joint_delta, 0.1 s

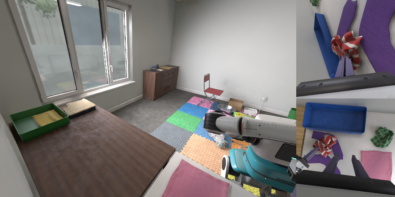R joints 124 38 -87 98 -73 103 -100, 460 -169 1034, 26 -1 -97, -30 -95 -7, 51. L joints 80 48 -86 121 -135 54 -38, 539 65 827, 64 -43 -64, -53 36 -77, 3. Torso joints 208. Base. Camera 780 -526 1478, -85 -33 -41, -38 93 3

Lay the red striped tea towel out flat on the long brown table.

L521499512504531516492501 B500500500
